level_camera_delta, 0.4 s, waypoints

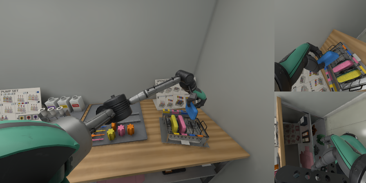R 217 717 -163, -41 9 91, 68 69 24, 96, tips 15 -12 123, 21 106 124, 4 106 125, -13 107 122, -28 104 102. L 320 351 426, 2 97 25, -99 -1 11, 20, tips 15 -28 124, 23 -64 125, 7 -64 125, -10 -42 59, -22 -41 54. Base. Head 32 28. Camera 1418, -1 50 87, 100 2 0

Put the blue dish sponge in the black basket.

R500500500t500500500i500500500m500500500r500500500l500500500 L516572498501502499485t500495499i500502499m500501500r500500500l500500500 B500500500 E499500
